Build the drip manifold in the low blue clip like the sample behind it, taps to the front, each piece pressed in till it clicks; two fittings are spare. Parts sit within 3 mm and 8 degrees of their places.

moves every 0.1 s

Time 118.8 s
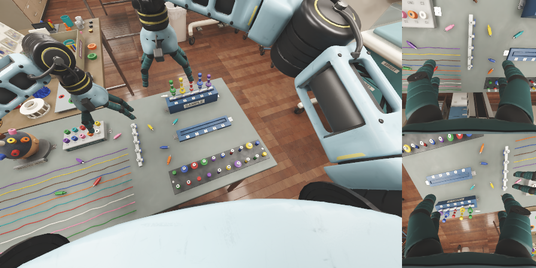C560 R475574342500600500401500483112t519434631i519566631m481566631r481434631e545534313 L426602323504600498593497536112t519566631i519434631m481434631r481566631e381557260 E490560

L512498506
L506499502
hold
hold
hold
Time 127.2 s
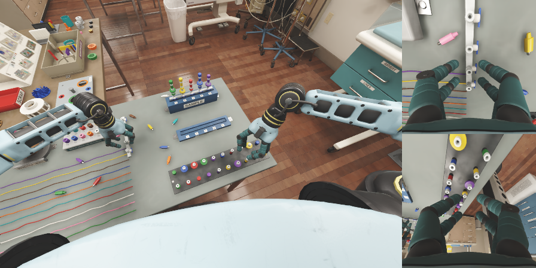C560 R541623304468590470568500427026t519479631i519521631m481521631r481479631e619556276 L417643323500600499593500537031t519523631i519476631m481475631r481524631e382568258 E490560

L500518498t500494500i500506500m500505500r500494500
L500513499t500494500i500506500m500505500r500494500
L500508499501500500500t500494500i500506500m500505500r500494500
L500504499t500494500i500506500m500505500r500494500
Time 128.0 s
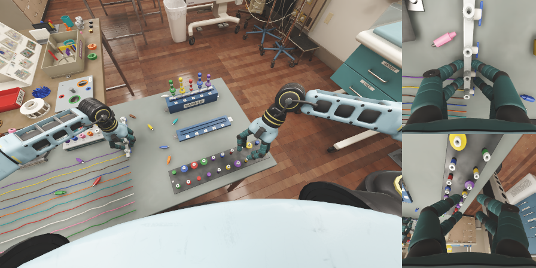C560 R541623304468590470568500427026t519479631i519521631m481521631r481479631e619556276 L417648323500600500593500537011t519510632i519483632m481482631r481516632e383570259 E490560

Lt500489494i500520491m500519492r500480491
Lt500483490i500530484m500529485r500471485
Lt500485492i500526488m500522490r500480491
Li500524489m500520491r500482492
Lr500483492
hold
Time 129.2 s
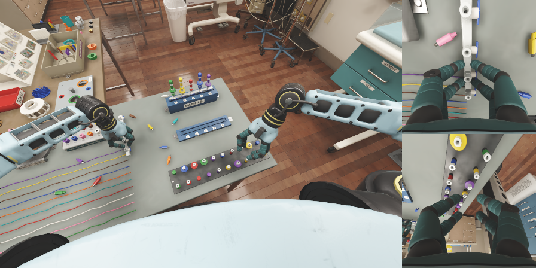C560 R541623303468590470568500427026t519479631i519521631m481521631r481479631e619556276 L417644323500600500593500537008t519510630i519486631m481486630r481511630e383569258 E490560

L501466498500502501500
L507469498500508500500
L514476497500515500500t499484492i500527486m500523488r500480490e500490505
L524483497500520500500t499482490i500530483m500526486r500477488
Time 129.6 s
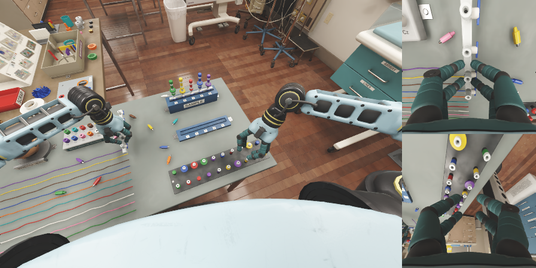C560 R541623304468590470568500427026t519479631i519521631m481521631r481479631e619557276 L420635323500600501596500528008t519510630i519486631m481486630r481511630e382566258 E490560

L532488496500523500500t499480489i500532481m500528484r500474486
L539491497500524500500r500475486
L543493497499524500500t500483491i500529484m500525487r500478489
L546494499500524500500t500486493i500524488m500520490r500484492
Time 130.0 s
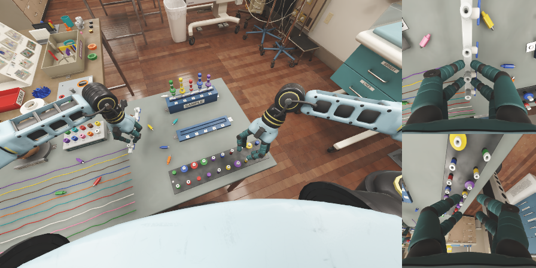C560 R541623304468590470568500427026t519479631i519521631m481521631r481479631e619557276 L432632322500600500600500501008t519510630i519486631m481486630r481510630e384566262 E490560

L548495501500524500500
L549496503500524500500
L550497504500524500500
L550498506500524500500
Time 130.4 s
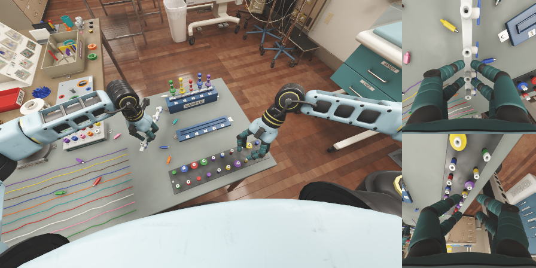C560 R541623303468590470568500427026t519479631i519521631m481521631r481479631e619556276 L448631324499600500597501475008t519510630i519486631m481486630r481511630e391567271 E490560

L550498508500524500500
L549498510500524499500
L549499511500524499500t500484492i500527486m500523489r500480491
L548500513501525499500i500526487m500522490r500482492
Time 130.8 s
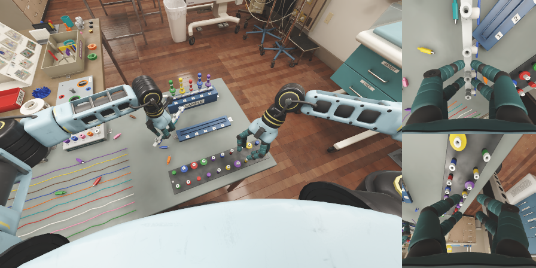C560 R541623303468590470568500427026t519479631i519521631m481521631r481479631e619556276 L464631327500600499586500449008t519510630i519486631m481486630r481511630e402569280 E490560

L547501514501525500500t499483491i500528484m500525487r500479489
L545502516501524500500t499481490i500531482m500527485r500476487
L543503517501524500500t499480489i500532481m500528484r500475486
L540504518501524499500
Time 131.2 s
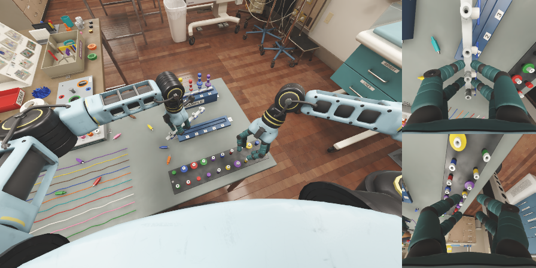C560 R541623303468590470568500427026t519479631i519521631m481521631r481479631e619556276 L479632333499600500569500428008t519510630i519486631m481487630r481511630e415569288 E490560

L537505518501524499500
L533506518500524499500
L529507518500524500500
L521511514501522500500
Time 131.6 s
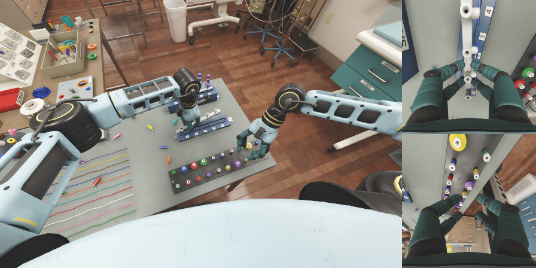C560 R541623303468590470568500427026t519479631i519521631m481521631r481479631e619556276 L490634339499600499547500412008t518510630i519486631m481487630r481511630e429569292 E490560

L514514510501519499500
L506516505501512499500
L502514502
L500510500t500482491i500529484m500525486r500479489
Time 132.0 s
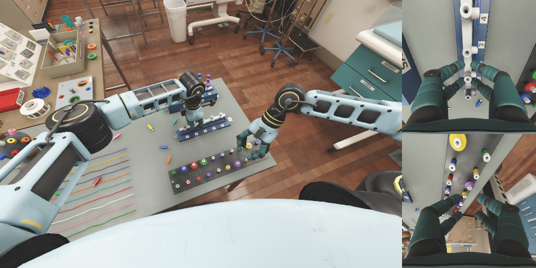C560 R541623303468590470568500427026t519479631i519521631m481521631r481479631e619556276 L492639341500600500535500406008t518510630i519486631m481487630r481511630e435570292 E490560

Lt500486493i500524488m500520490r500484493
hold
hold
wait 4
L500503498501502501500
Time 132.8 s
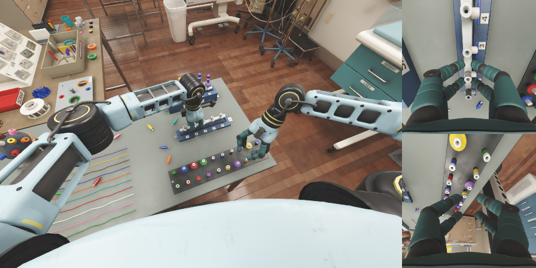C560 R541623303468590470568500427026t519479631i519521631m481521631r481479631e619556276 L492640341500600500535500406008t519510630i519486631m481487630r481511630e435571292 E490560

L500506498501503502500
L500507498
L499506499501501501500
L499504499
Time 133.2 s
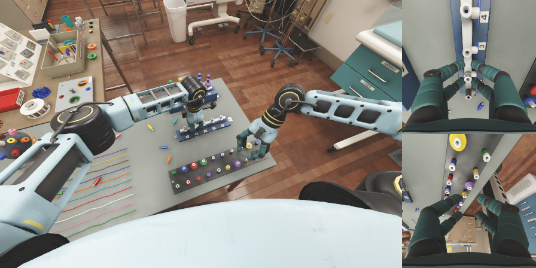C560 R541623303468590470568500427026t519479631i519521631m481521631r481479631e619556276 L492642341498600501533501405008t519510630i519486631m481487630r481511630e436571292 E490560

L499504499
hold
L499503498
hold
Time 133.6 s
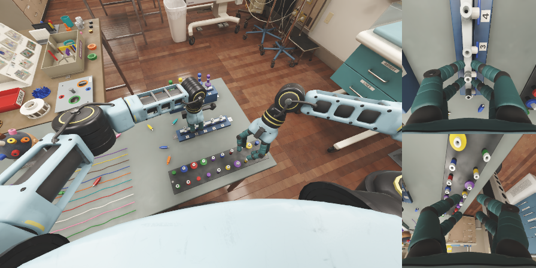C560 R541623303468590470568500427026t519479631i519521631m481521631r481479631e619556276 L492644341498600501533502406008t519510630i519486631m481487630r481511630e436572292 E490560

L499502498
hold
hold
hold
hold
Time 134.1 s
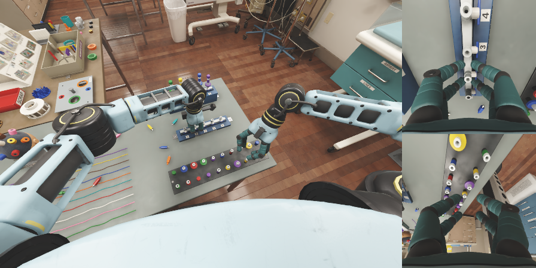C560 R541623303468590470568500427026t519479631i519521631m481521631r481479631e619556276 L492644341498600501533502405008t519510630i519486631m481487630r481511630e436572292 E490560

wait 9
Lt500492497i500513495m500510496r500492497
Lt500499500i500499500m500501500r500501500
Lt500502500i500498500m500498500r500502500
Lt500504500i500496500m500496500r500504500
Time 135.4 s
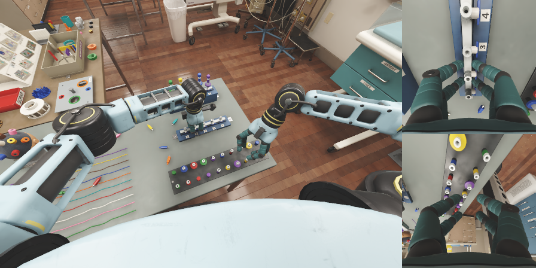C560 R541623303468590470568500427026t519479631i519521631m481521631r481479631e619556276 L492644341498600501533502405012t519512631i519484631m481484631r481513631e436572292 E490560

Lt500512500i500490500m500490500r500511500
Lt499514500i500491500m500490500r500513500
Lt499514500i500495500m500494500r500513500
Lt500505500r500506500
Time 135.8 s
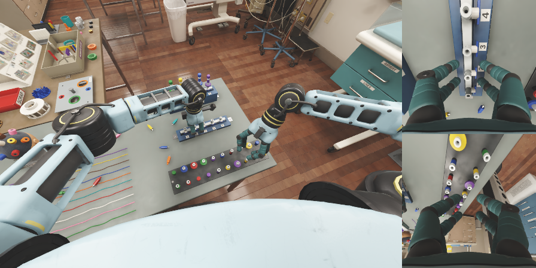C560 R541623303468590470568500427026t519479631i519521631m481521631r481479631e619556276 L492644341498600501533502406035t518527631i519476631m481476631r481526631e436572292 E490560

L499499499t500499500r500500501
L499497499r500498500
L500494499r500498500
L502491500499498498500
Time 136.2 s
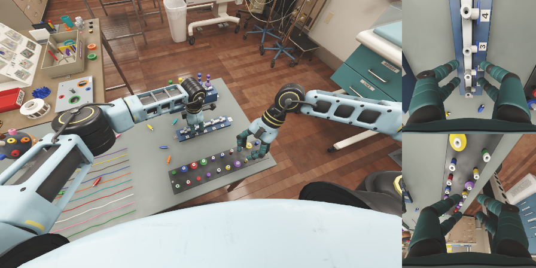C560 R541623303468590470568500427026t519479631i519521631m481521631r481479631e619556276 L492643341498600501533502406033t518525631i519476631m481476631r481525631e436572292 E490560

L507490502
L514490505
L520493507
L523496509
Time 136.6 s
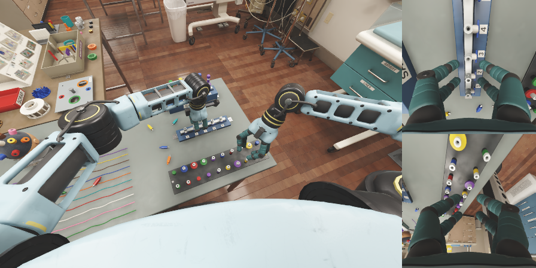C560 R541623303468590470568500427026t519479631i519521631m481521631r481479631e619556276 L497641343500600500534500406033t518525631i519476631m481476631r481525631e440571293 E490560

L521499508
L515500505
L509500503
hold
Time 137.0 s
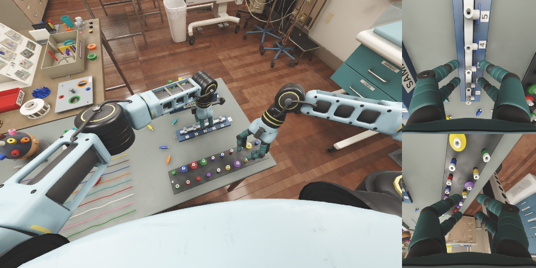C560 R541623303468590470568500427026t519479631i519521631m481521631r481479631e619556276 L502641345500600500534500406033t518525631i519476631m481476631r481525631e448570292 E490560

hold
hold
hold
Lt500495500i500505500m500504500r500495500
L499499498
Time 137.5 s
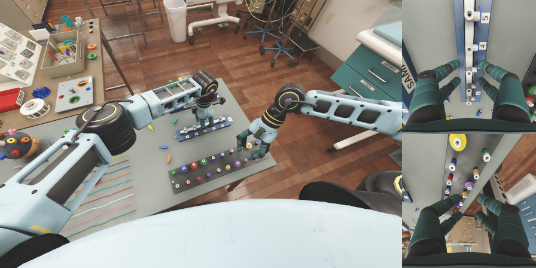C560 R541623303468590470568500427026t519479631i519521631m481521631r481479631e619556276 L502641345500600500534500406028t518522631i519478631m481477631r481523631e449570292 E490560

Lt500495500i500505500m500504500
Lt500495500i500505500m500504500r500495500
Lt500495500i500505500m500504500
Lt500495500i500505500m500504500r500496500
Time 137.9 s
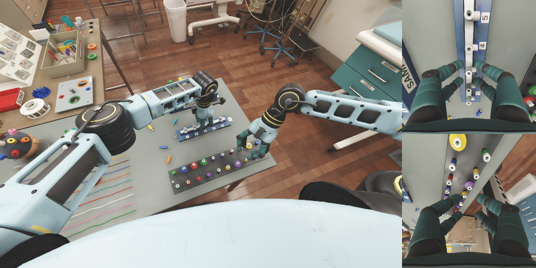C560 R541623303468590470568500427026t519479631i519521631m481521631r481479631e619556276 L502641345500600500534500406016t518516631i519483631m481482631r481518631e449570292 E490560

Lt500495500i500505500m500504500r500496500
Lt500495500i500505500m500504500r500496500
Lt500495500i500505500m500504500r500496500
Lt500495500i500505500m500504500r500496500
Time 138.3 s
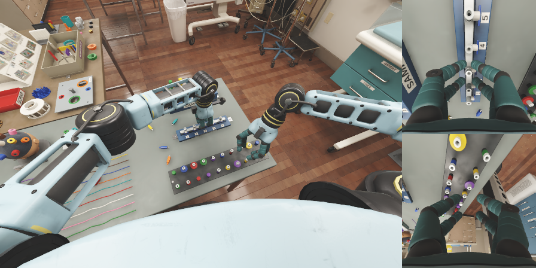C560 R541623303468590470568500427026t519479631i519521631m481521631r481479631e619556276 L502641345500600500534500406005t518510631i519489631m481486631r481513631e449570292 E490560

Lt500495500i500505500m500504500r500496500
Lt500495500i500505500m500504500r500496500
Li500505500m500504500r500496500
L500500499m500504500r500496500
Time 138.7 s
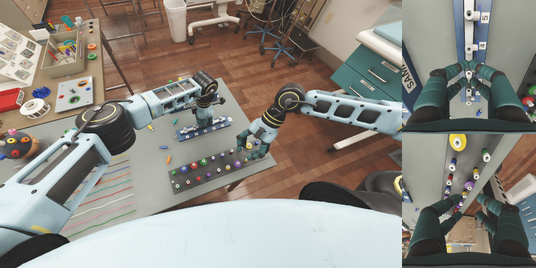C560 R541623303468590470568500427026t519479631i519521631m481521631r481479631e619556276 L502641345500600500534500406000t518506632i519493632m481491631r481509631e449570292 E490560

L501502499500499499500m500504500r500496500
L501504499m500504500r500496500
L500505499t500496498i500507497m500503498r500497498
L499506499t500494498i500508497m500504498r500495498
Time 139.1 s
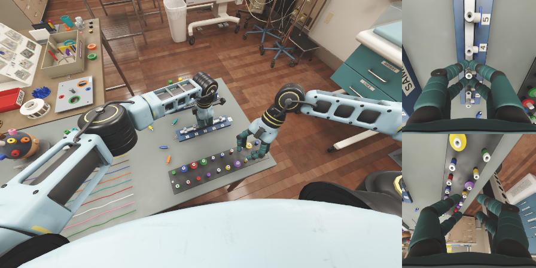C560 R541623303468590470568500427026t519479631i519521631m481521631r481479631e619556276 L503642345500600500535500406000t518506631i519493632m481493631r481506631e450570292 E490560

L499507498
L499509498t500495498r500496498
L499511499t500492497i500514494m500509496r500491496
L499513499t500489494i500520489m500515492r500485492
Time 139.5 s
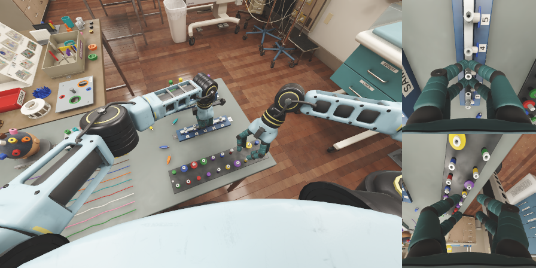C560 R541623304468590471568500427026t519479631i519521631m481521631r481479631e619557277 L503643346501600501535500406000t518505631i519493632m481494630r481506630e451571293 E490560

L499514499
L498514499
L498513499
L498509499
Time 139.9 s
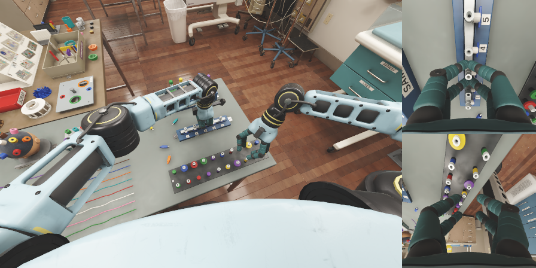C560 R541624304468590471568500427026t519479631i519521631m481521631r481479631e619557278 L503643347501600501535501406000t518504630i519493632m481495629r481506631e451571293 E490560

L498504499m500513494
L498499499
L498494499
L499489499
